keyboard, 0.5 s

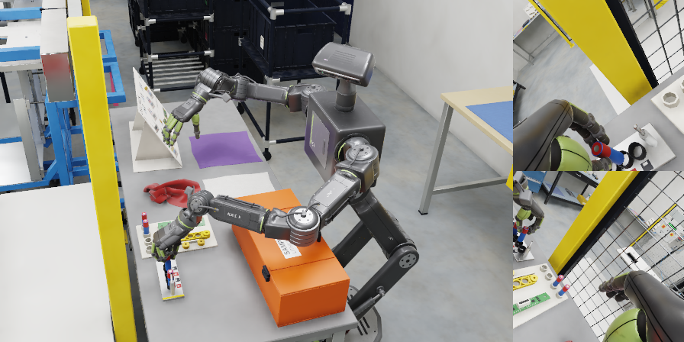R -213 985 1672, -13 98 -12, -70 -18 -69, 96, tips 15 -12 123, 21 106 124, 4 106 125, -13 107 122, -28 104 102. L -228 1166 1284, 1 100 1, 97 -1 25, 11, tips 14 -34 125, 24 -61 125, 7 -59 125, -10 -42 59, -22 -40 54. Base. Camera 1257, 2 55 83, 100 -3 0

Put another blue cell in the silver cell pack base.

L> f8 w1 x11 thumb 1 0 0 middle -1 1 -1
